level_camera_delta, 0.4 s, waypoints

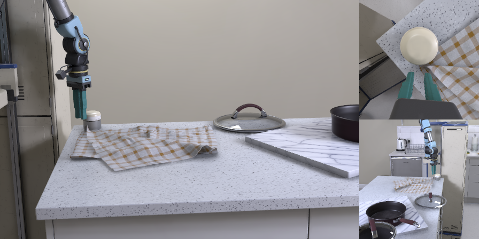R -342 416 1759, 0 100 1, 79 0 -61, 18. Camera 477, 0 24 97, 100 1 0

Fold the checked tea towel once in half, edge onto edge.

R500496500500500500500
